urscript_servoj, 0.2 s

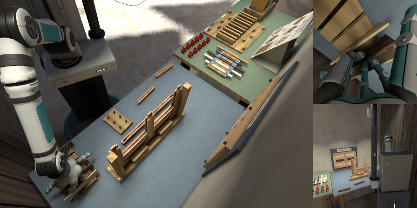R joints 16 40 103 0 36 -38, 572 -145 66, 0 0 -100, 93 37 0, 8, tips 0 -11 147, 112 -37 130, 6 9 147, -8 11 147, -111 -36 131. Torso joints 649. Base. Camera 845 70 934, -46 27 -85, 44 89 5
servoj([0.2779, 0.7052, 1.7980, 0.0026, 0.6349, -0.6563])
rq_move(242)
set_thumb([0.000, -0.011, 0.147])
set_index([0.112, -0.037, 0.130])
set_middle([0.006, 0.009, 0.147])
set_ring([-0.008, 0.011, 0.147])
set_little([-0.111, -0.036, 0.131])
set_torso([0.649])
set_base([0.000, 0.000, 0.0000])

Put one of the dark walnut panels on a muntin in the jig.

rq_move(255)
set_index([0.113, -0.037, 0.129])
set_middle([0.006, 0.008, 0.147])
set_ring([-0.004, 0.006, 0.147])
set_little([-0.113, -0.037, 0.129])
set_base([0.000, 0.000, -0.0001])
